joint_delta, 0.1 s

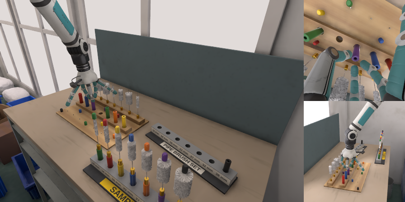R joints -41 50 93 -10 34 -26, 521 373 96, 12 -3 -99, 25 97 0, 26, tips 0 -21 147, 113 -36 129, 12 17 146, -12 17 147, -113 -37 129. Torso joints 841. Base. Camera 288 -454 517, 52 71 -47, 81 -58 2

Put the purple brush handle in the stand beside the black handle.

R498516495490491508490t500505500i500500500m497496500r503495500l500500500 B500500500
